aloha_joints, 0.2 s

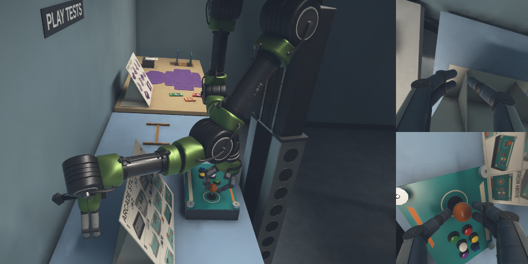R joints -77 -8 101 17 -90 100, 174 93 107, 35 -15 -92, 85 -35 38, 36, tips 0 -27 145, 12 26 147, -12 26 147. L joints 15 28 67 39 -107 78, 610 293 191, 0 0 -100, -8 -100 0, 18, tips 0 18 145, 12 -17 146, -12 -17 146. Torso joints 844. Base. Camera 577 943 820, -31 -83 -46, -95 31 8
[0.259, 0.487, 1.176, 0.682, -1.863, 1.365, 0.15, 0.000, 0.018, 0.145, 0.012, -0.017, 0.146, -0.012, -0.017, 0.146, -1.345, -0.137, 1.764, 0.301, -1.577, 1.746, 0.29, 0.000, -0.027, 0.145, 0.012, 0.026, 0.147, -0.012, 0.026, 0.147, 0.844, 0.000, 0.000, 0.000]

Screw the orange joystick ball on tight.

[0.259, 0.487, 1.176, 0.682, -1.863, 1.364, 0.14, 0.000, 0.018, 0.145, 0.012, -0.018, 0.146, -0.012, -0.017, 0.146, -1.334, -0.172, 1.796, 0.275, -1.780, 1.082, 0.29, 0.000, -0.027, 0.145, 0.012, 0.026, 0.147, -0.012, 0.027, 0.147, 0.844, 0.000, 0.000, 0.000]
